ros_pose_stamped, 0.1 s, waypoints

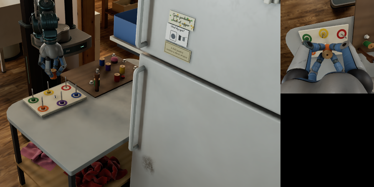R 508 -329 146, -1 1 -100, 80 60 0, 27, tips 0 -22 157, 22 0 158, 0 24 157, -23 0 157. Camera 1808 -1103 988, -57 62 -54, 70 71 7
pose: {position: {x: 0.5084, y: -0.3291, z: 0.1457}, orientation: {x: -0.447, y: -0.895, z: -0.002, w: 0.004}}
gripper: {position: 0.0270}
thumb: {thumb_x: 0.0000, thumb_y: -0.0220, thumb_z: 0.1567}
index: {index_x: 0.0215, index_y: 0.0000, index_z: 0.1576}
middle: {middle_x: 0.0000, middle_y: 0.0240, middle_z: 0.1569}
ring: {ring_x: -0.0228, ring_y: 0.0000, ring_z: 0.1571}

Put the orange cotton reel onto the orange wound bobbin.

pose: {position: {x: 0.5716, y: -0.4274, z: 0.1478}, orientation: {x: -0.445, y: -0.895, z: 0.002, w: -0.002}}
gripper: {position: 0.0130}
thumb: {thumb_x: 0.0000, thumb_y: -0.0150, thumb_z: 0.1537}
index: {index_x: 0.0086, index_y: 0.0000, index_z: 0.1517}
middle: {middle_x: 0.0000, middle_y: 0.0133, middle_z: 0.1521}
ring: {ring_x: -0.0108, ring_y: 0.0000, ring_z: 0.1520}
